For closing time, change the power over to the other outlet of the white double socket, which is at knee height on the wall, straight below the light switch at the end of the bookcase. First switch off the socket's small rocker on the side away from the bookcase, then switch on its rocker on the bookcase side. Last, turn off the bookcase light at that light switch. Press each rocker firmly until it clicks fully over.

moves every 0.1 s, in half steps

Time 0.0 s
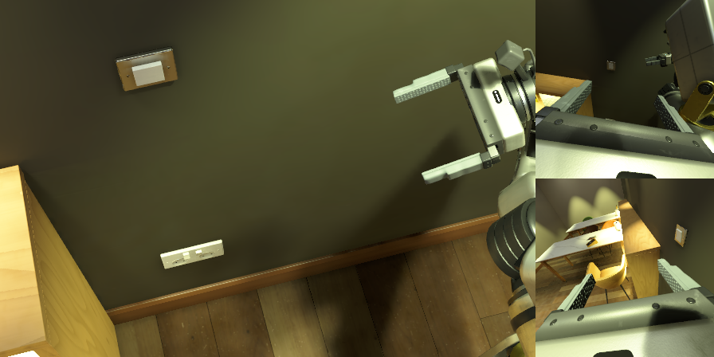C566 R545754379407529476475501597110e611801426 L559743264460507591591514539110e575809193

R500500500500500500460
R487494505499504498460
R465484515498508496460
R437476526499514492460
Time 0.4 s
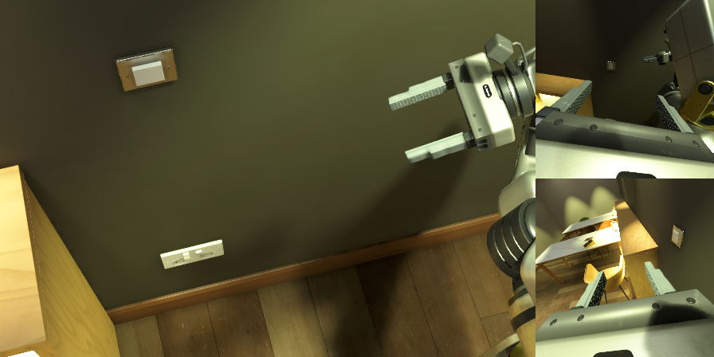C566 R540752382407531479479503598053e610797427 L559743264460507591591514539110e575809193

R412474534498520490460
R400480535498524490462
R395490533496524491500
R393502529496522491500
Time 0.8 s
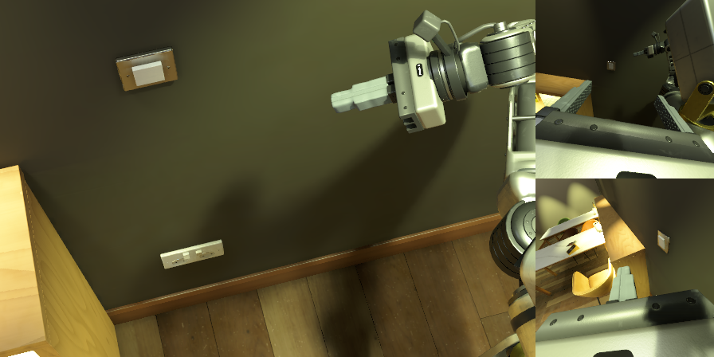C566 R518749389408539494496506600000e600783430 L559743264460507591591514539110e575809193

R392514527498522490500
R393526525498520490500
R396536521497520493500
R402546519497520493500
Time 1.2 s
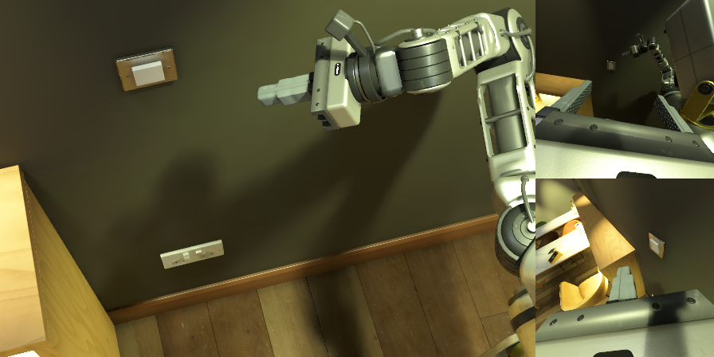C566 R495755394411546506511508599000e584777430 L559743264460507591591514539110e575809193

R406556518499520492500
R410564518499518492500
R416570516499518492500
R422576515497518493500
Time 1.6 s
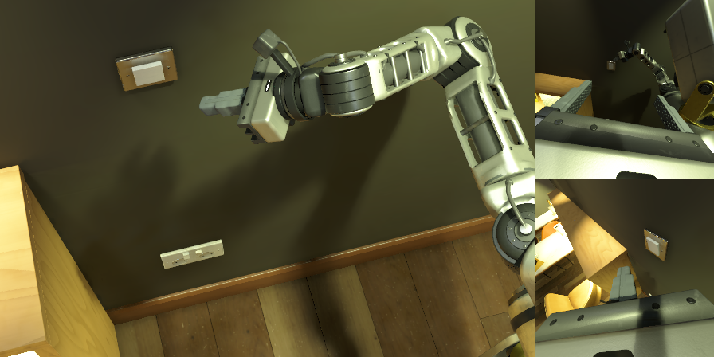C566 R476769398416552517525508597000e569780428 L559743264460507591591514539110e575809193

R427584513497518493500
R436590512500516494500
R442594511500516494500
R448598511497516493500
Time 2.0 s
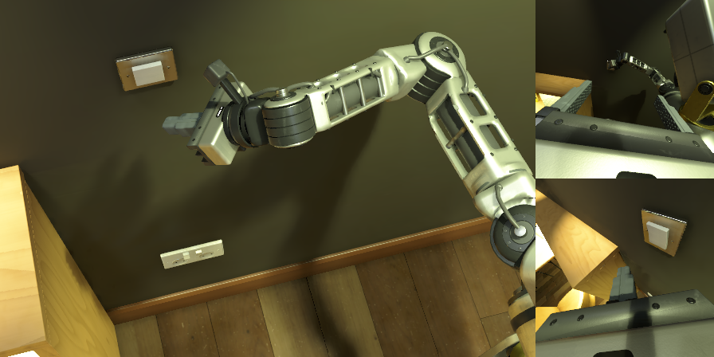C566 R462789401422557527537508593000e560786425 L559743264460507591591514539110e575809193

R454602510497516493500
R462604507499514492500
R468606507499514492500
R475608508498514494500
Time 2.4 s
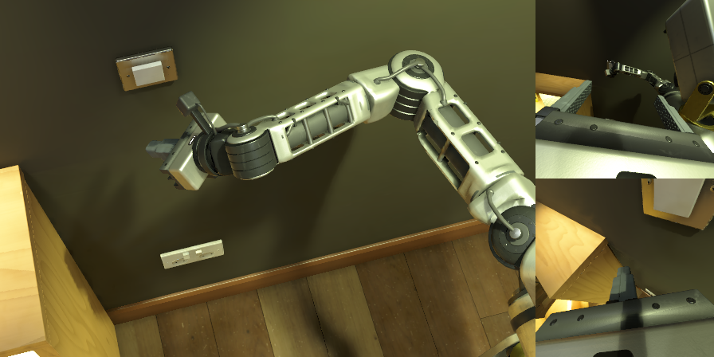C566 R454812403429562534548507588000e554793421 L559743264460507591591514539110e575809193

R482610508498514494500e484524487
R490610506500514494500
R495610504500514494500
R502614506499514492500
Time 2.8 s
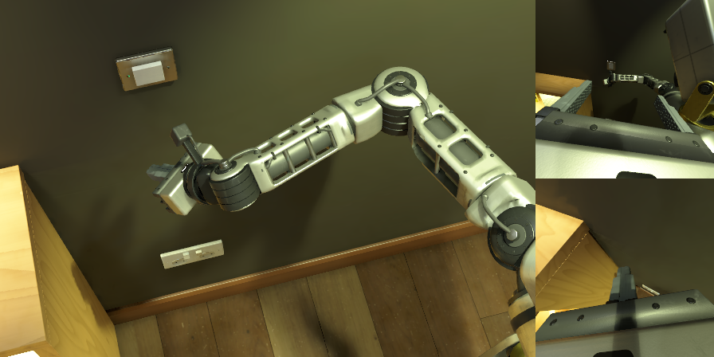C566 R452837404436565541557505582000e550799418 L559743264460507591591514539110e575809193

R509612505497514493500
R514610503497514493500
R520610502500514494500
R527610502500514494500
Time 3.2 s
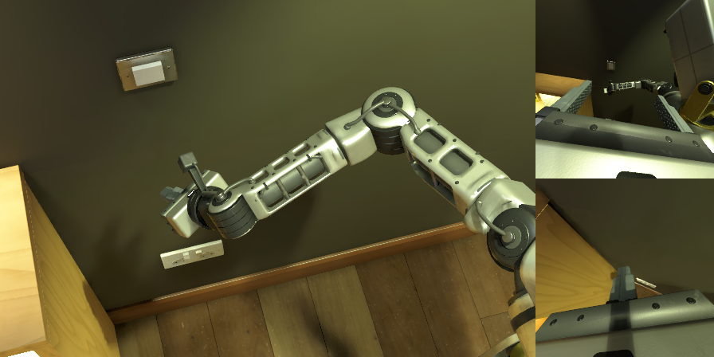C566 R456862405444569546566503575000e548808414 L559743264460507591591514539110e575809193

R531608502497512493500
R533596501498512494500
R533582501498510494500
R528564499498508496500
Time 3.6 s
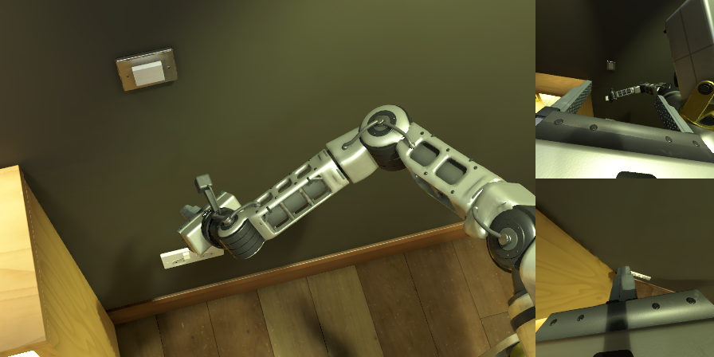C566 R462882405451572549572501570000e548816411 L559743264460507591591514539110e575809193

R522548500500506496500
R513528501501504497500
R506512500
hold
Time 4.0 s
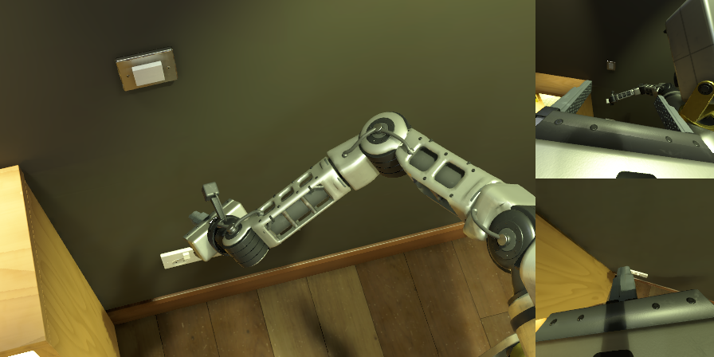C566 R465887405453573551573500568000e549819409 L559743264460507591591514539110e575809193

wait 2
L500502500
R500504500e498504501 L500506500e500506500
R500512500e498512501 L500514500e500514500
R500520500e500520500 L500520500e500520500
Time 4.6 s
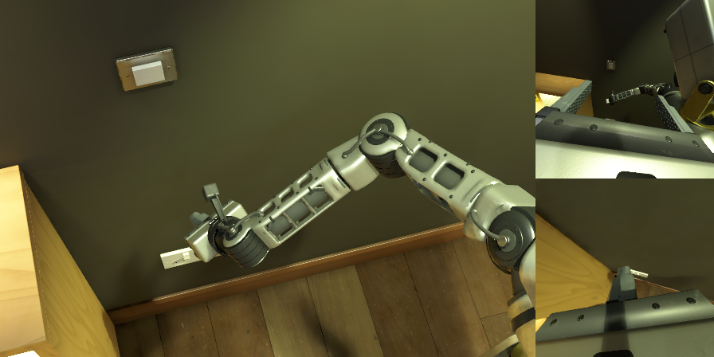C566 R465888405453573551573500568000e549820409 L559745264460507591591514539110e575810193

R500526500e500526500 L500526500e500526500
R500534500e500534500 L500532500e500532500
R500540500e500538500 L500538500e500538500
R500544500e500542500 L500544500e503544501
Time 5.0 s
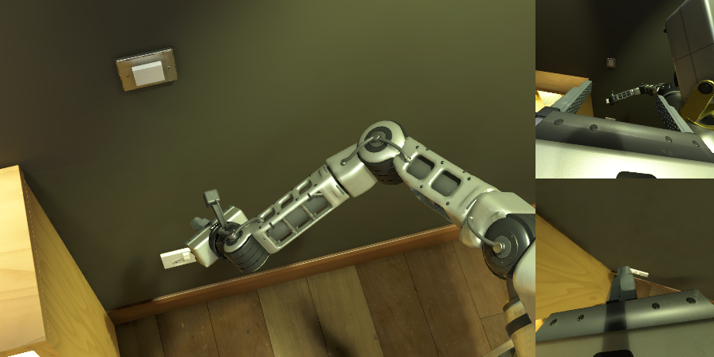C566 R465894405453573551573500568000e549827409 L559751264460507591591514539110e575817193

R500548500e499544498 L500550500e503552501
R500550500e499546498 L500550500e503550501
R498546501e499544498 L500546500e500546500
R500544500e500544500 L500544500e500544500
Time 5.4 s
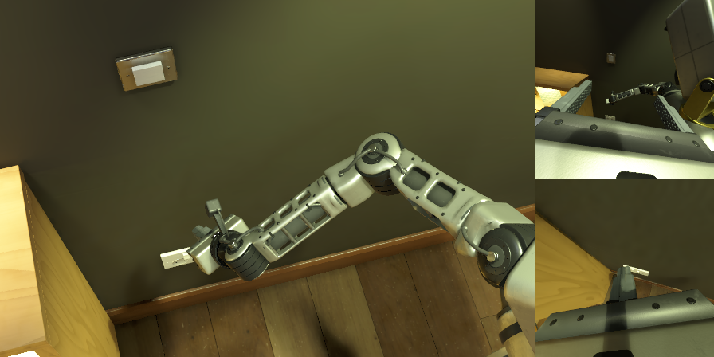C566 R465906405453573551573500568000e548837409 L559763264460507591591514539110e576828193

R500542500e501542502 L500542500e500542500
R500540500e501542502 L500540500e500540500
R500540500e500542500 L500540500e500540500
R500542500e500542500 L500542500e500542500
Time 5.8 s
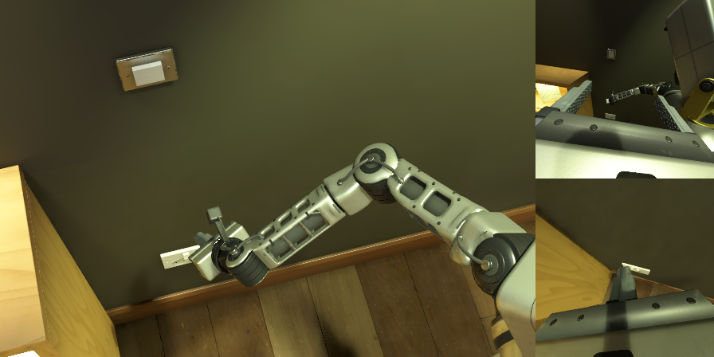C566 R465915405453573551573500568000e549846409 L559772264460507591591514539110e576837193

R500544500e500542500 L500544500e500544500
R500542500e500542500 L500542500e500540500
R500542500e500542500 L500542500e500542500
R500540500e500542500 L500540500e500540500
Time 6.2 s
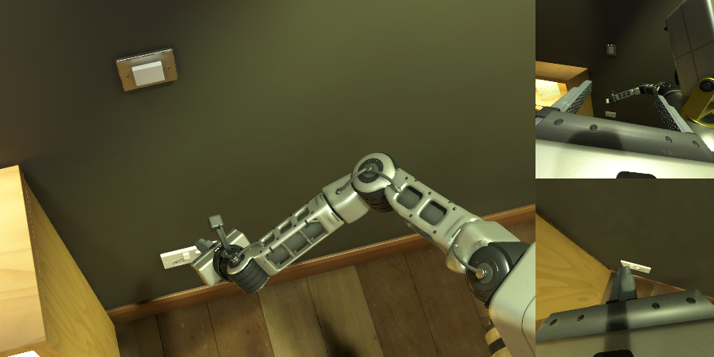C566 R465925405453573551573500568000e548855409 L559782264460507591591514539110e576847193

R500540500e500540500 L500538500e500538500
R500538500e500538500 L500538500e500538500
R500538500e500538500 L500540500e500540500
R500538500e500540500 L500540500e500540500
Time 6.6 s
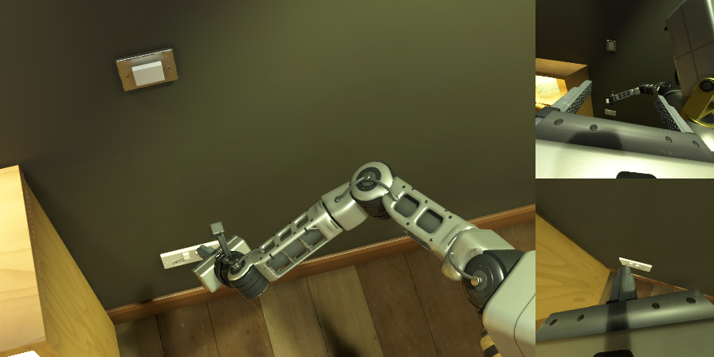C566 R465933405453573551573500568000e549864409 L559790264460507591591514539110e576855193

R500540500e500540500 L500538500e500538500
R500540500e500540500 L500538500e500538500
R500538500e500538500 L500538500e500538500
R500538500e500538500 L500540500e500540500
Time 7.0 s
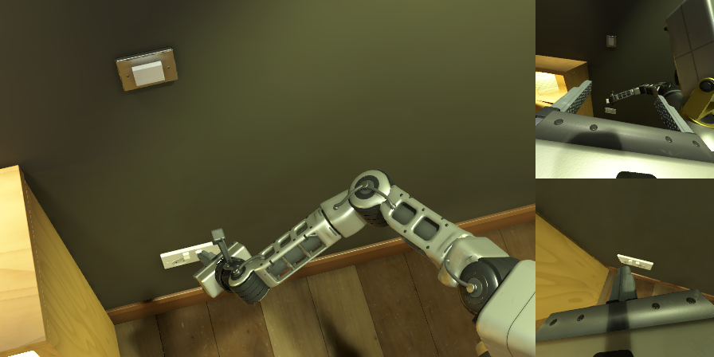C566 R465942405453573551573500568000e549873409 L559799264460507591591514539110e576864193

R500538500e500538500 L500540500e500540500
R500538500e500538500 L500538500e500538500
R500538500e500538500 L500536500e500536500
R500538500e500538500 L500536500e500536500
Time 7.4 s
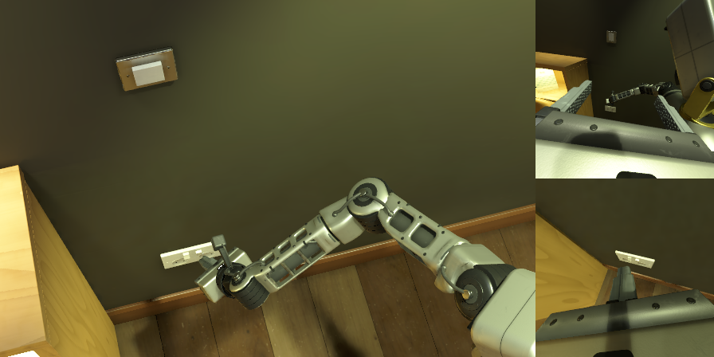C566 R465949405453573551573500568000e549881408 L559806264460507591591514539110e576872193

R500536500e501538502 L500538500e500536500
R500538500e501540502 L500540500e500540500
R500542500e500540500 L500542500e500540500
R500542500e500540500 L500540500e500540500
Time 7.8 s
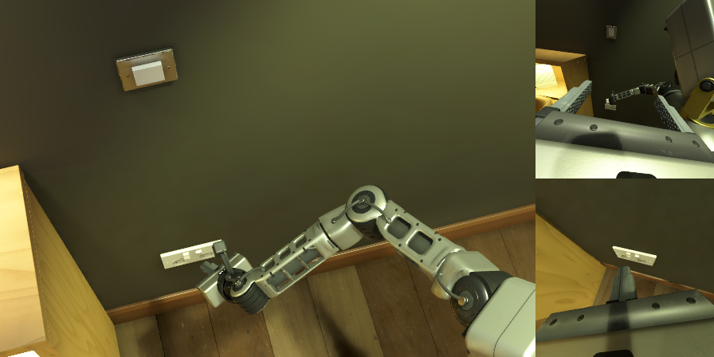C566 R465959405453573551573500568000e549890409 L559816264460507591591514539110e576881193

R500540500e500540500 L500540500e500540500
R500540500e500540500 L500540500e500540500
R500540500e500540500 L500540500e500538500
R500538500e500540500 L500538500e498538501
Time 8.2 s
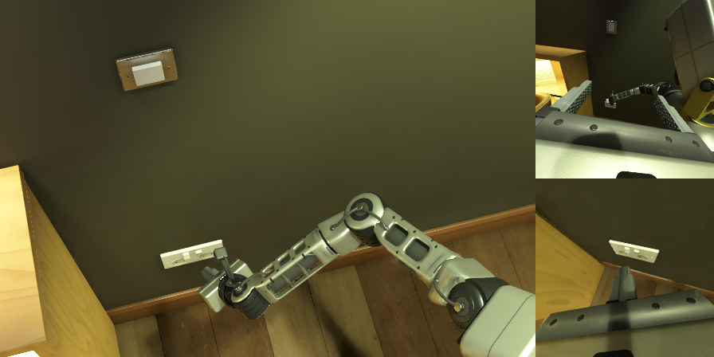C566 R465968405453573551573500568000e549898409 L559825264460507591591514539110e576890193

R500540500e500540500 L500540500e500540500
R500540500e500540500 L500540500e500540500
R499540498e500540500 L500540500e500540500
R500538500e501538502 L500538500e500538500
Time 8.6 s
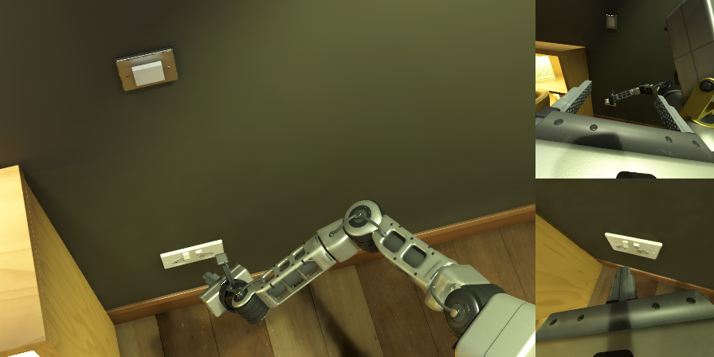C566 R465976405453573551573500568000e549907409 L559833264460507591591514539110e576899193

R500534500e501536502 L500536500e497534499
R500528500e502534504 L500530500e495528498
R500522500e502528504 L500522500e495522498
R500516500e501518502 L500516500e499514498
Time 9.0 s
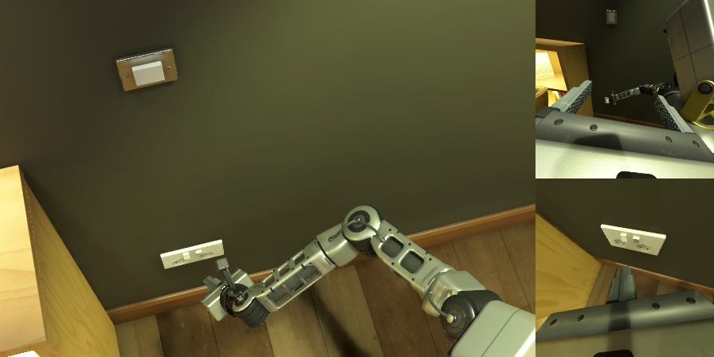C566 R465983405453573550573500568000e549915409 L559840264460507591591514539110e575905193

R500510500 L500510500
hold
hold
hold
hold
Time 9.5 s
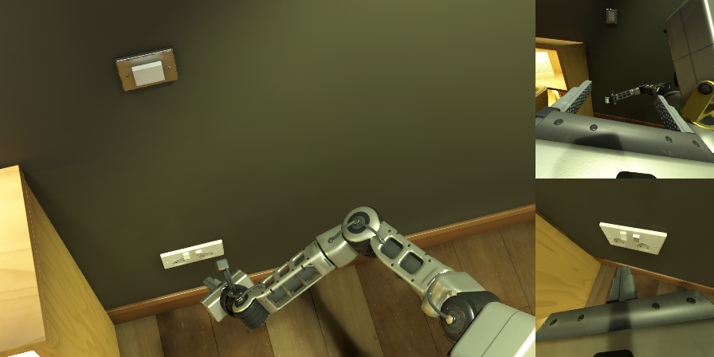C566 R465984405453573551573500568000e549916409 L559841264460507591591514539110e575906193

R490514524
R478528546
R477528553
R481520547
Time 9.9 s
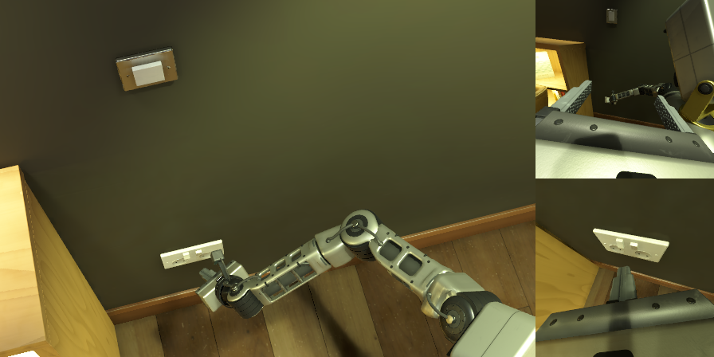C566 R461988413454573551574500568000e548917408 L559841264460507591591514539110e575906193

R485514541
R487510536
R492504527
R495500519
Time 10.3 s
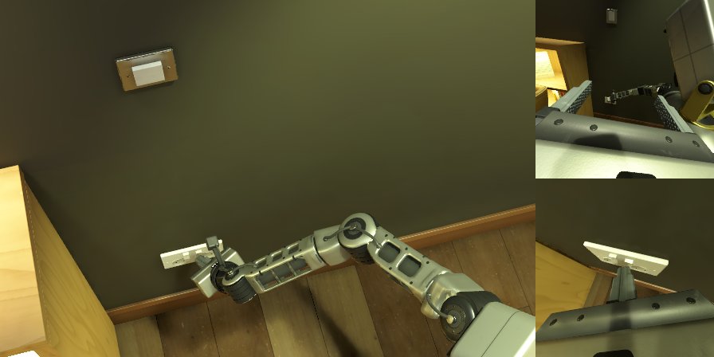C566 R459991421454573551573500568000e547917406 L559841264460507591591514539110e575906193

R494498518
R494500518
hold
R496500512
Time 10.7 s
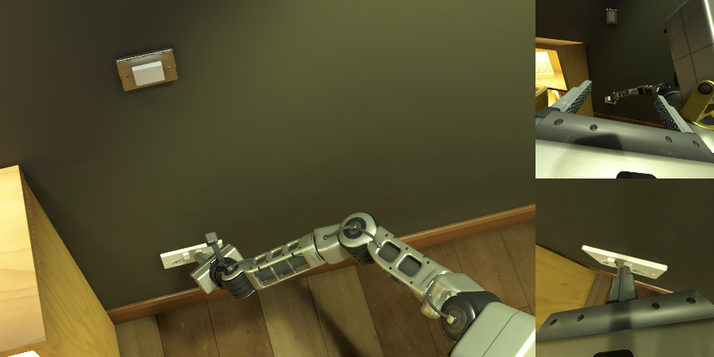C566 R458991422454573550573500568000e547917407 L559841264460507591591514539110e576906193

hold
hold
R501500497
R502502484
R490510476
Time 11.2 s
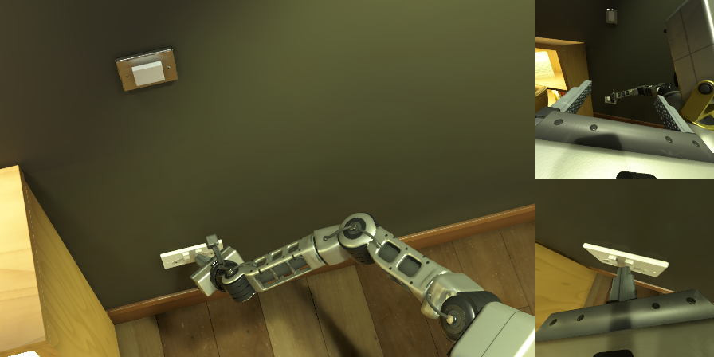C566 R458991420454573551573500568000e547917406 L559841264460507591591514539110e575906193

R474518474
R468518485
R471514499
R480508510
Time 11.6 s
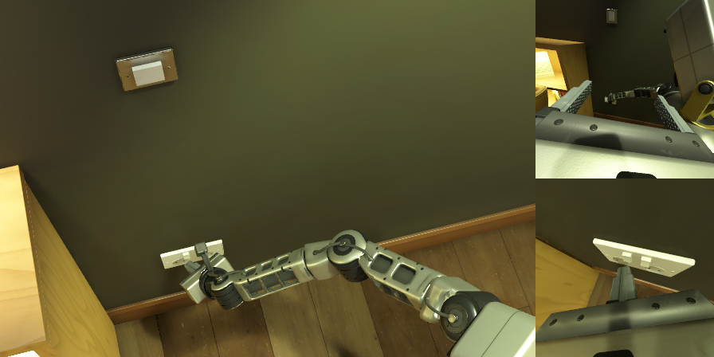C566 R452994418454573551573500568000e542921398 L559841264460507591591514539110e575906193

R490504517
R494500518
R496500517
R495498515
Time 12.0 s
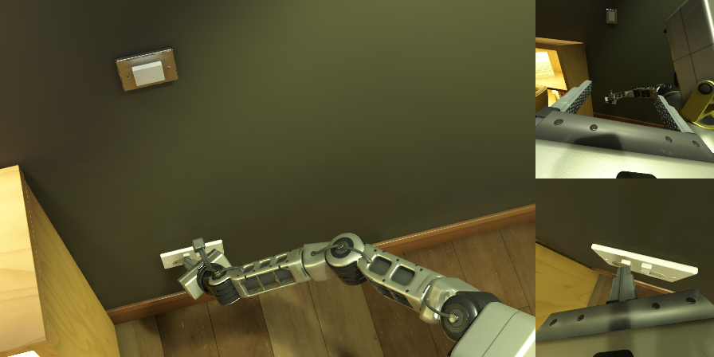C566 R451995420454573550573500568000e540921397 L559841264460507591591514539110e576906193

hold
hold
R500498496
R505496481
R508484466502500504500
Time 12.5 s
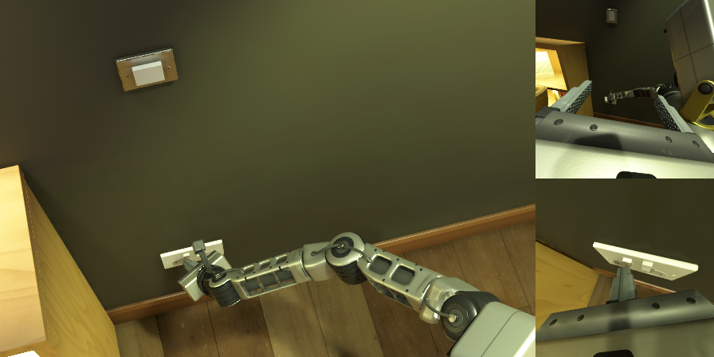C566 R452994419454573551573500568000e541921398 L559841264460507591591514539110e575906193

R512470460504498505500
R512446462505498507500
R513426464507498506500
R514408470508498508500
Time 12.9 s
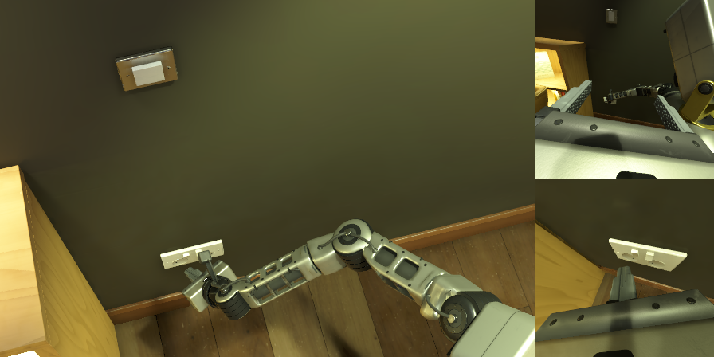C566 R454983410450569552572501569000e544917404 L559841264460507591591514539110e575906193

R512398476508498508500
R509394481508498510500
R506392484508498510500
R506390489508498510500
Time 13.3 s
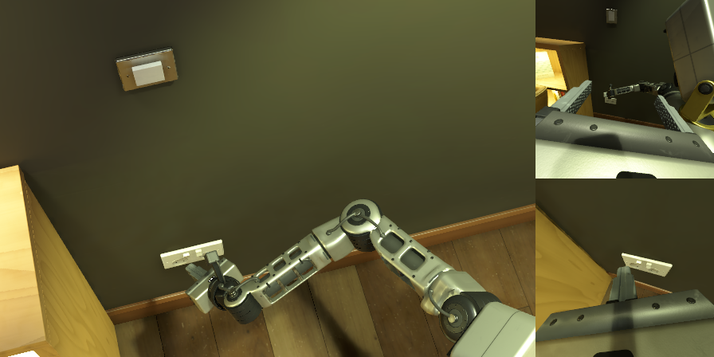C566 R456960406444562555571501570000e547909411 L559841264460507591591514539110e575906193

R506390493508498508500
R507392495508498508500
R507392495508498510500
R505390496508498510500
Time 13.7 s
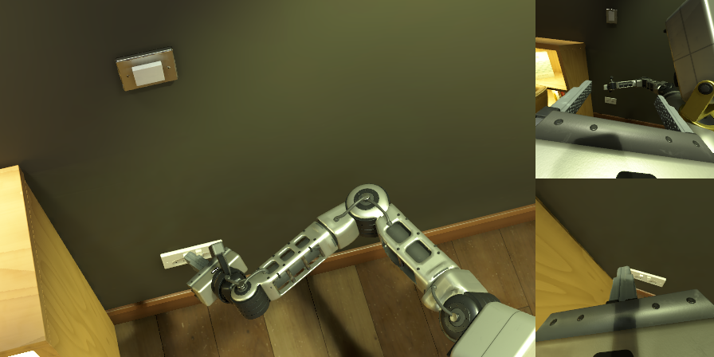C566 R458936404439554558570502572000e549902416 L559841264460507591591514539110e575906193

R504390498508498510500
R504390500508498510500
R504392500508498510500
R505392502510498509500
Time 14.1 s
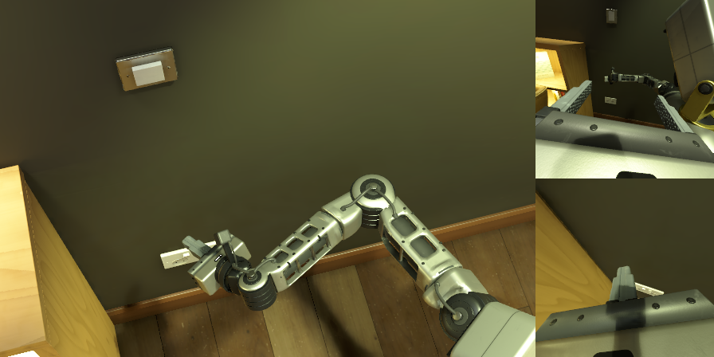C566 R459912404435546560568502573000e549896418 L559841264460507591591514539110e575906193

R505392502510498509500
R503392503508498510500
R503390503508496510500
R504390505508496510500
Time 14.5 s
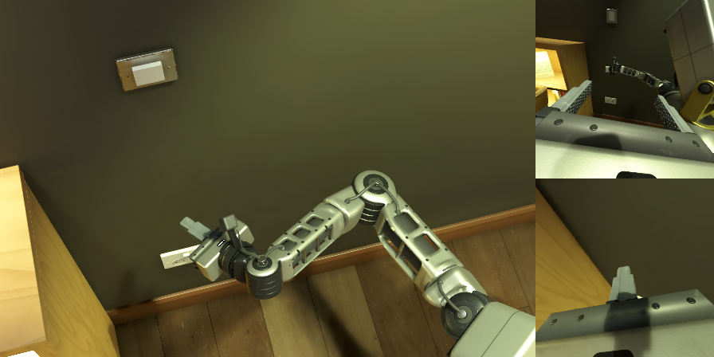C566 R460891404431539561567502574000e548892418 L559841264460507591591514539110e575906193

R504390505508498510500
R502392506508498510500
R502392506508498510500
R503390507508498510500
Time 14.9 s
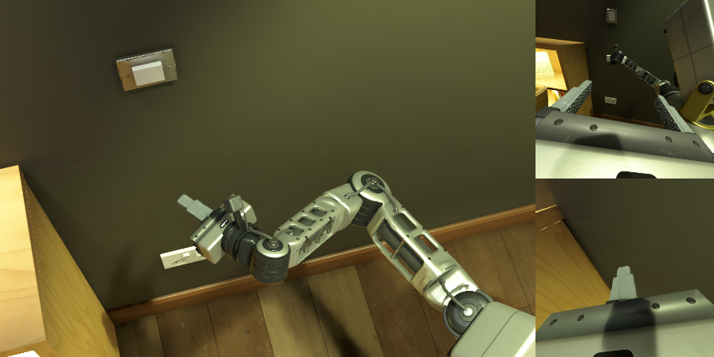C566 R461864406427529562565502576000e543888415 L559841264460507591591514539110e575906193

R503390507508498510500
R503390507508498510500e477466481 Le498500501
R501392508508498510500
R502390510509498511500
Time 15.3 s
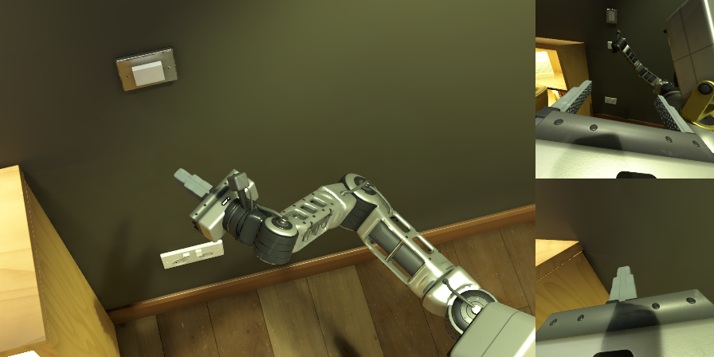C566 R462840407424521562564502577000e538880410 L559841264460507591591514539110e575906193

R501392508509496511500
R502390510508496510500
R502390510508498510500
R500390511509498511500
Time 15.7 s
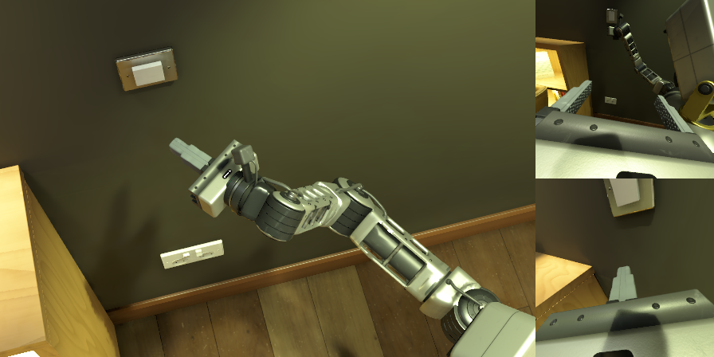C566 R462816410422512561562501578000e533870404 L559841264460507591591514539110e575906193

R498394512509498511500
R499406513508498510500
R500420511508498508500
R499440509507498506500
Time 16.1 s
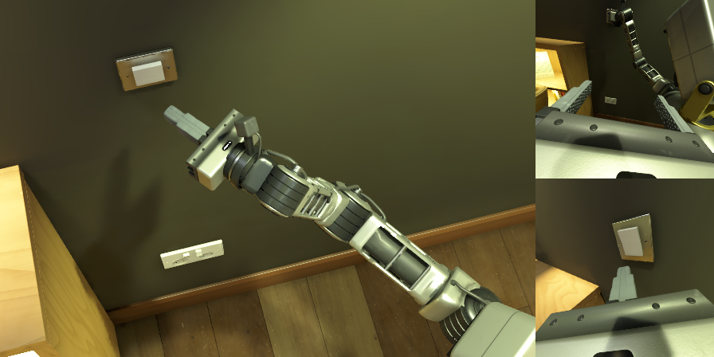C566 R462796412421503561561501580000e531859397 L559841264460507591591514539110e575906193

R498458505
R497478503502500504500
hold
hold
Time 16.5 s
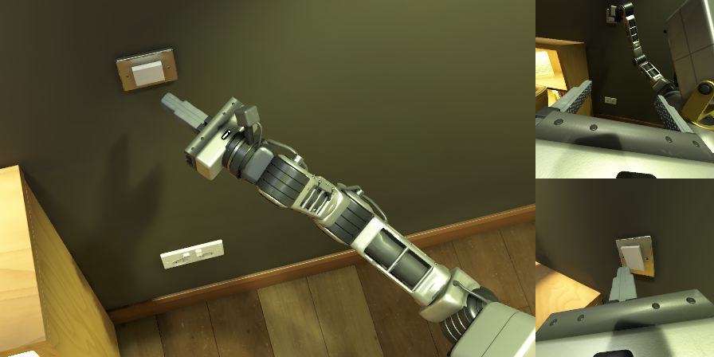C566 R461790413420500560560500580000e531855395 L559841264460507591591514539110e575906193

hold
R482486514
R463472526
R466474527
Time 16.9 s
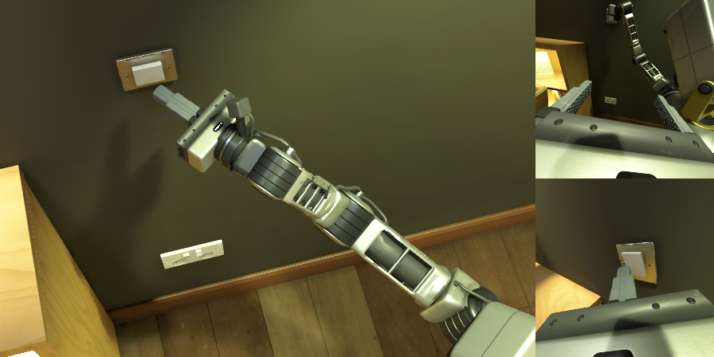C566 R457787416420500560560501580000e531852392 L559841264460507591591514539110e575906193

R478484526
R486494523
R491498519
R494500518
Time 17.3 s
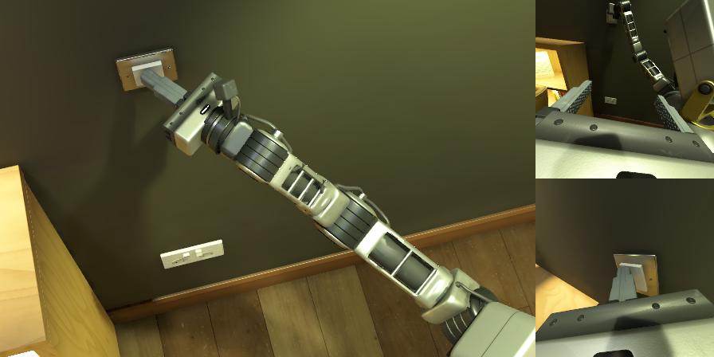C566 R454785421420500560560500580000e532848390 L559841264460507591591514539110e575906193

R496500517
hold
R498502512500500500500
hold
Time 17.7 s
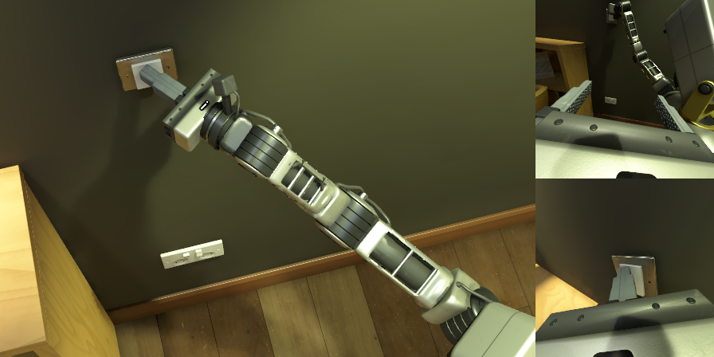C566 R454785422420500560560500580000e532848390 L559841264460507591591514539110e575906193

hold
R502500495
R510502476500502500540
R526504452500500500540 L500500500
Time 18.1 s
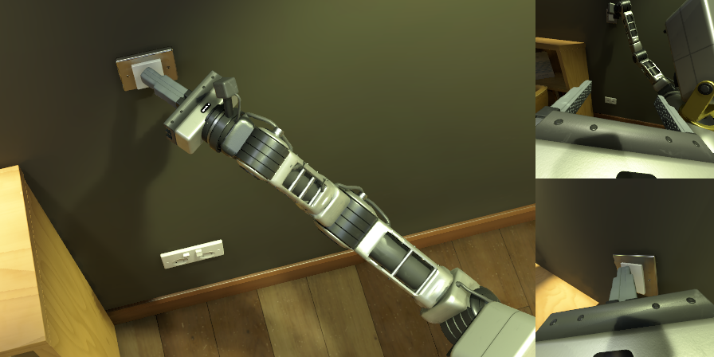C566 R455785420420501560560501580003e532848390 L559841264460507591591514539110e575906193

R540508436500500500540
R550516427500500500540
R551526420500500500540
R551534425500500500538
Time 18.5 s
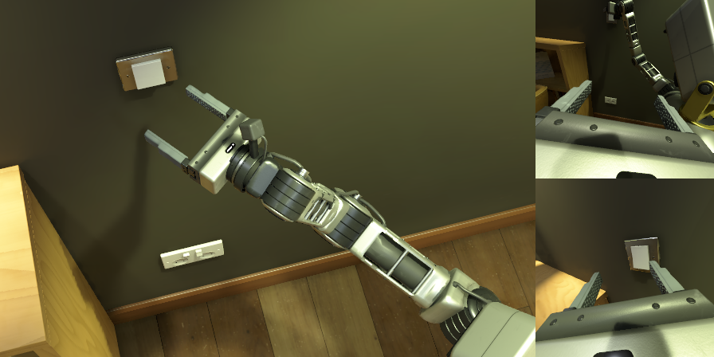C566 R464788404420500560560500580083e530854392 L559841264460507591591514539110e575906193

R545536436
R532530452
R521522467
R511514485
